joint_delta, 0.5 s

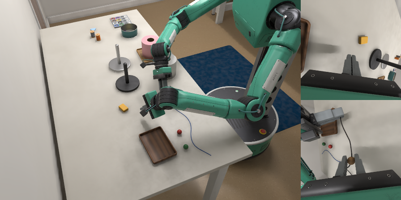R joints 65 -3 -70 66 -104 57 -138, 635 256 845, 7 69 -72, 30 -70 -64, 20. L joints 41 33 -18 77 -114 79 31, 748 331 837, 42 -50 -76, 22 -75 62, 1. Torso joints 567. Camera 835 1084 1676, -11 -69 -72, -98 19 -3

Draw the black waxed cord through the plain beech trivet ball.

R500500500500500500500480 L611494415346390439357499
